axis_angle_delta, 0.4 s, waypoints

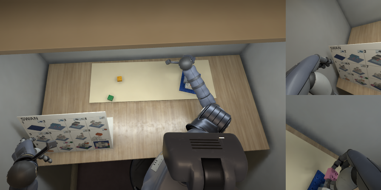R 355 -568 85, -21 -12 -97, 48 -88 0, 15, tips 15 26 124, 15 67 125, 7 45 62, -10 42 56, -22 42 51. L 503 313 340, 0 0 -100, -100 0 0, 96, tips 15 12 123, 21 -106 124, 4 -106 125, -13 -107 122, -28 -104 102. Camera 167 85 1098, 24 -29 -93, -74 -68 2

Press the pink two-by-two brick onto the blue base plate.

right position: 0.2 -0.1 -3.3; rotation: 0.32 0.08 0.94 0.1; gripper: 0.0; thumb: 0.2 2.1 -0.6; index: 0.3 -2.1 -0.7; middle: 0.0 0.0 0.0; ring: 0.0 -0.1 0.1; little: 0.0 0.0 0.0
left position: 0.0 0.0 0.1
